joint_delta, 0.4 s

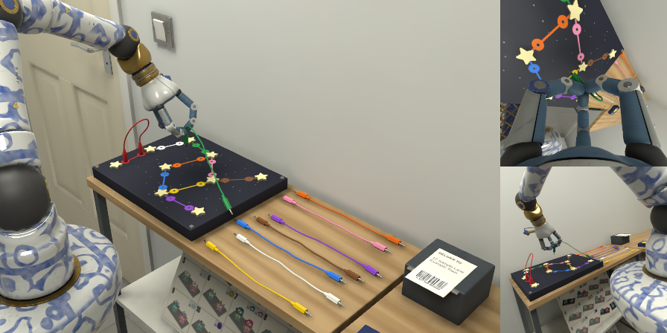R joints -69 39 -50 97 -3 52 107, 529 151 140, 27 -44 -85, 12 -86 49, 1, tips 0 -7 130, 9 3 133, -8 4 133. Torso joints 544. Base. Camera -247 -901 788, 59 63 -50, 72 -69 -2

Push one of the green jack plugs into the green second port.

R621699563183510663451499t500505497i489496491m511495491 B500500500
